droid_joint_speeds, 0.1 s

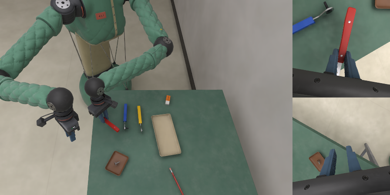R joints 67 64 -46 98 -110 108 107, 789 -569 1017, 19 -13 -97, -98 -12 -18, 24. L joints 83 -11 -79 74 -115 97 96, 749 -391 919, 25 -1 -97, 25 -97 8, 15. Torso joints 553. Camera 1231 -591 1854, -41 40 -82, 60 79 8

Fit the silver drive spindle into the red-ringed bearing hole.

[0.35, -0.27, -0.54, -0.42, 0.12, -0.15, 0.22, 0.78, -0.14, 0.31, 0.24, 0.38, -0.06, -0.45, 0.02, 1.00, -0.013]
